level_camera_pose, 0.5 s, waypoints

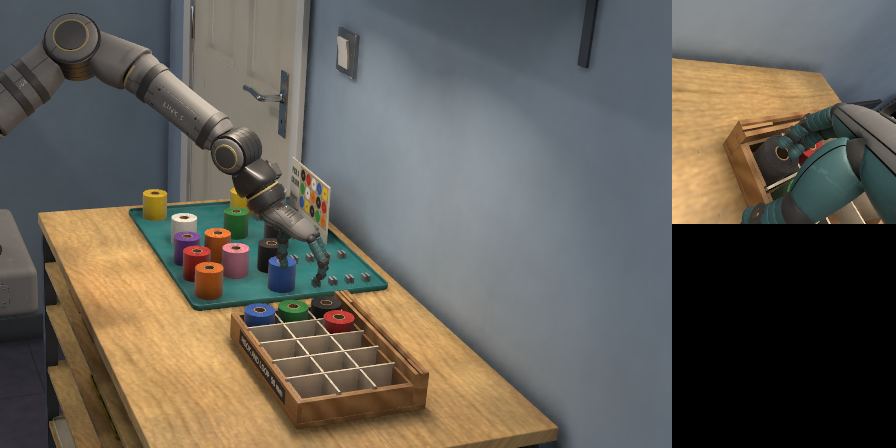R -7 700 1659, 10 99 14, 83 0 -56, 57, tips 13 4 104, 18 74 105, 3 75 105. Base. Camera 803, 2 35 94, 100 -7 0
R498675665510599514583500444057t500500500i500500500m500500500 B500500500

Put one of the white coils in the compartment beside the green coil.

R466676710504600506584500446058
